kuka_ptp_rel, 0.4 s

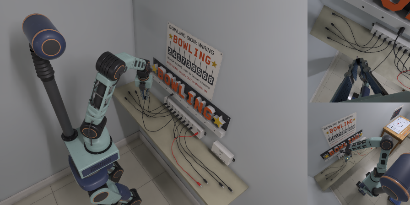R joints 44 18 69 121 -18 44 -10, 422 147 233, 12 13 -98, 71 -70 -1, 12. Torso joints 375. Base. Camera -145 -784 1205, 41 60 -68, 83 -56 1

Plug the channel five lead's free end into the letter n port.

PTP_REL {A1 9.34, A2 -2.48, A3 -6.10, A4 -2.82, A5 3.83, A6 1.52, A7 0.70}
GRIP(0.0)
